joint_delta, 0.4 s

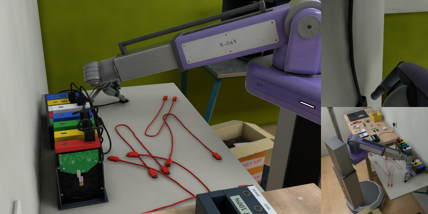R joints 52 70 177 -58 -77 43, 288 -580 27, -74 8 -67, -7 -100 -4, 12, tips 15 26 122, 15 69 123, 6 36 87, -9 31 78, -18 33 70. Torso joints 705. Base. Camera 912 569 604, -52 -74 -43, -82 57 2

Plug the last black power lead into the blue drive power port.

R505493504505501508501t499500500i500500500m500500499r500500499l500500500 B500500500
